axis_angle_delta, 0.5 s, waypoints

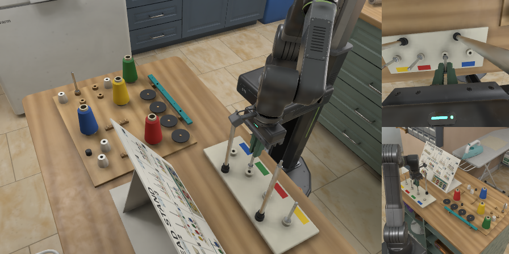R 451 295 122, 1 -1 -100, -7 -100 1, 7. Base. Camera 902 659 764, -38 -58 -72, -86 52 4

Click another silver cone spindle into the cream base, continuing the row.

position: 0.1 0.1 -2.1; rotation: 0.67 0.74 0.00 1.0; gripper: 0.0
base: 0.0 0.0 0.0
